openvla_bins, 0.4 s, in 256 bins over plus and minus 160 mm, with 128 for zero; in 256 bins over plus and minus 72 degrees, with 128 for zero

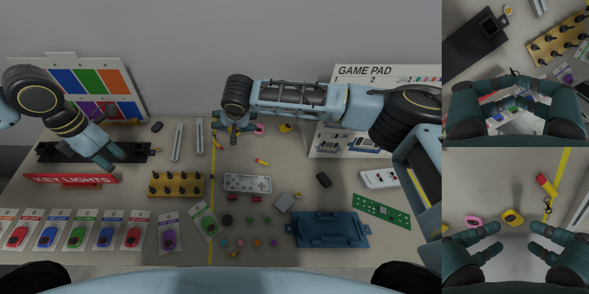R 42 -71 637, 2 20 98, -100 -6 3, 38, tips 18 -27 111, 19 27 111, -19 27 111, -19 -27 111. L -275 38 482, 12 58 80, 84 38 -40, 0, tips 19 6 109, 19 -8 109, -19 -6 109, -19 7 109. Base. Head 0 56. Camera 1319, 0 -56 -83

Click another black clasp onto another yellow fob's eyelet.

128 128 128 128 128 128 86 128 128 128 128 128 128 128 128 128 128 128 128 120 134 136 130 125 130 0 128 128 128 128 128 128 128 128 128 128 128 128 128 128 128 128 128
